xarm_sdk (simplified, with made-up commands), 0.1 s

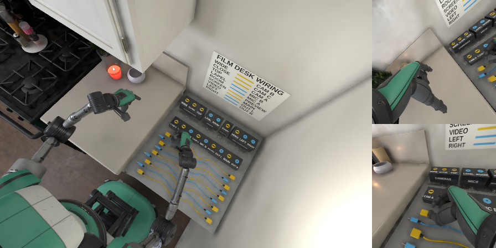R 614 -86 55, 0 67 -74, 100 0 0, 0, tips 16 35 122, 17 57 123, 6 43 73, -10 40 65, -21 39 59. L 567 125 226, 0 0 -100, -100 0 0, 72, tips 15 12 123, 15 -106 124, 6 -43 75, -10 -40 66, -21 -39 60. Base. Camera 351 -238 1028, 34 13 -93, 55 -83 8
right.set_servo_cartesian([613.9, -86.1, 55.0, -179.9, -42.2, 89.8])
right.set_gripper_position(2)
right.move_thumb(15.8, 35.1, 122.0)
right.move_index(17.0, 57.4, 122.5)
right.move_middle(6.1, 43.2, 73.2)
right.move_ring(-9.7, 40.0, 65.2)
right.move_little(-21.3, 39.3, 58.7)
left.set_servo_cartesian([566.9, 125.5, 226.4, 180.0, 0.0, -90.0])
left.set_gripper_position(636)
left.move_thumb(15.1, 12.3, 123.0)
left.move_index(15.3, -105.6, 123.7)
left.move_middle(6.2, -43.4, 74.5)
left.move_ring(-9.7, -40.0, 66.1)
left.move_little(-20.9, -39.3, 59.6)
base.move(0.0, 0.0, 0.0)

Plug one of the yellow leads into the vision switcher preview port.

right.set_servo_cartesian([614.0, -86.3, 53.3, -180.3, -42.8, 90.2])
right.set_gripper_position(136)
right.move_thumb(15.1, 25.1, 124.7)
right.move_index(15.4, 67.9, 125.0)
right.move_middle(6.1, 43.1, 74.1)
right.move_ring(-9.7, 40.1, 66.2)
right.move_little(-21.5, 39.3, 59.4)
left.set_servo_cartesian([566.8, 125.8, 226.3, 180.0, 0.0, -90.0])
left.set_gripper_position(635)
left.move_thumb(15.1, 12.0, 123.1)
left.move_index(15.4, -105.7, 124.0)
left.move_middle(6.1, -43.2, 74.6)
left.move_ring(-9.7, -40.0, 65.9)
left.move_little(-20.6, -39.3, 59.7)
